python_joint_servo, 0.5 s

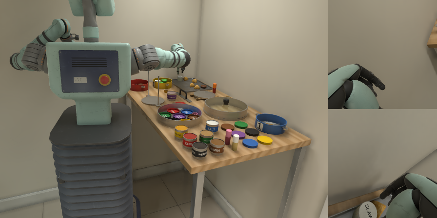R joints 66 62 -41 53 71 -76 73, 669 -523 68, 6 6 -100, 72 -70 0, 27, tips 12 12 104, 12 67 105, 5 37 62. L joints 67 50 -20 134 128 -154 127, 432 151 217, 0 -1 -100, -99 17 0, 28, tips 13 -12 104, 13 -67 106, 6 -37 62. Torso joints 205. Base. Camera -1052 -157 503, 91 -13 -38, -13 -99 3
right.servo_j([1.146, 1.091, -0.724, 0.928, 1.248, -1.325, 1.274])
right.gripper.move(0.027)
right.move_thumb(0.012, 0.012, 0.104)
right.move_index(0.012, 0.067, 0.105)
right.move_middle(0.005, 0.037, 0.062)
left.servo_j([1.174, 0.880, -0.355, 2.346, 2.229, -2.682, 2.215])
left.gripper.move(0.028)
left.move_thumb(0.013, -0.012, 0.104)
left.move_index(0.013, -0.067, 0.106)
left.move_middle(0.006, -0.037, 0.062)
torso.move(0.205)
base.move(0.000, 0.000, 0.000)

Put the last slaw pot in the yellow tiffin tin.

right.servo_j([1.107, 1.065, -0.728, 0.907, 1.211, -1.246, 1.254])
right.gripper.move(0.031)
right.move_thumb(0.012, 0.009, 0.104)
right.move_index(0.012, 0.069, 0.105)
right.move_middle(0.006, 0.037, 0.061)
left.move_middle(0.006, -0.037, 0.063)
